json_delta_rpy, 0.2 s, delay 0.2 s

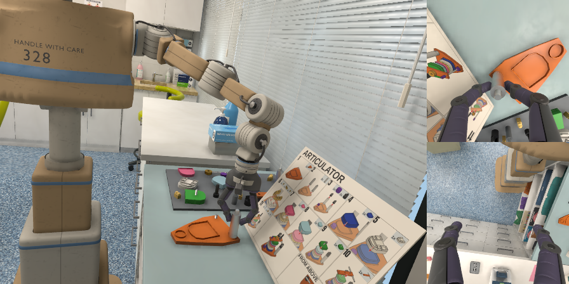R 285 -197 424, 0 0 -100, 0 100 0, 126, tips 0 -74 146, 0 74 147. L 461 464 70, 0 0 -100, -54 -84 0, 18, tips 0 18 145, 0 -17 145. Base. Camera 1106 102 509, -88 36 -30, 33 93 15

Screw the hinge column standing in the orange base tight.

{"right": {"position": {"x": -0.4, "y": 0.0, "z": 0.1}}, "left": {"rotation": {"roll": 0.0, "pitch": 0.2, "yaw": -24.0}, "grip": 0.03, "thumb": {"thumb_x": 0.0, "thumb_y": 1.0, "thumb_z": 0.0}, "index": {"index_x": 0.0, "index_y": -1.0, "index_z": 1.0}}}
